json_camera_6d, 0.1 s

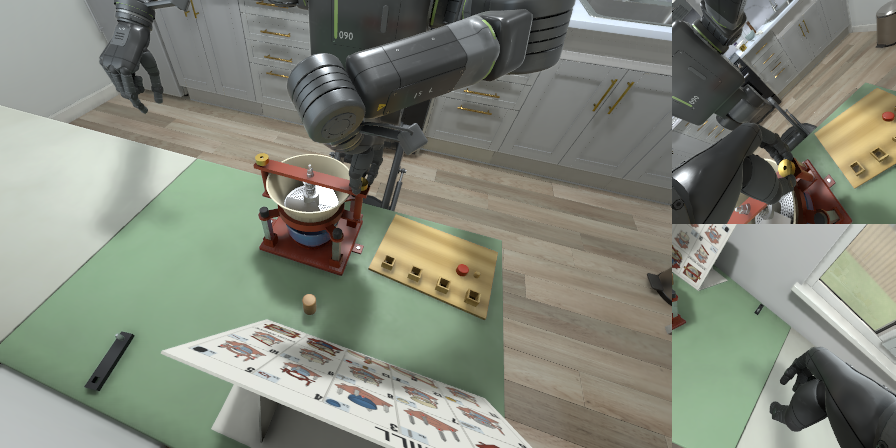R -398 -261 639, -3 65 76, -33 71 -62, 16, tips 15 25 124, 15 69 125, 7 44 74, -10 40 66, -21 39 60. L 46 -75 536, -3 64 76, -48 66 -58, 18, tips 14 -31 124, 24 -63 125, 6 -64 125, -11 -43 56, -22 -42 51. Base. Camera 562, 3 -65 -76
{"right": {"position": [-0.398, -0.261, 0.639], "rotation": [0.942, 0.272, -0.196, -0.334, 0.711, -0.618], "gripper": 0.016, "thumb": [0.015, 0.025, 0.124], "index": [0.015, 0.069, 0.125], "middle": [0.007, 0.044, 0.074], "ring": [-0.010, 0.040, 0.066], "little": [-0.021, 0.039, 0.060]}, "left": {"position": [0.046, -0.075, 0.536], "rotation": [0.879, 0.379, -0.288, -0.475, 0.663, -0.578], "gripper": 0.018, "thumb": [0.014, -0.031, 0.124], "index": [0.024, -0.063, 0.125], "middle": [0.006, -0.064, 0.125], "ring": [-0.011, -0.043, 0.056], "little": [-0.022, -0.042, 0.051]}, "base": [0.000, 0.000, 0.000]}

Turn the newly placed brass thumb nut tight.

{"right": {"position": [-0.398, -0.261, 0.639], "rotation": [0.942, 0.273, -0.196, -0.334, 0.710, -0.619], "gripper": 0.016, "thumb": [0.015, 0.025, 0.124], "index": [0.016, 0.068, 0.125], "middle": [0.006, 0.044, 0.074], "ring": [-0.010, 0.040, 0.066], "little": [-0.021, 0.039, 0.060]}, "left": {"position": [0.046, -0.075, 0.535], "rotation": [0.913, 0.328, -0.244, -0.408, 0.691, -0.597], "gripper": 0.019, "thumb": [0.014, -0.029, 0.124], "index": [0.024, -0.065, 0.125], "middle": [0.006, -0.066, 0.125], "ring": [-0.010, -0.043, 0.056], "little": [-0.022, -0.042, 0.051]}, "base": [0.000, 0.000, 0.000]}
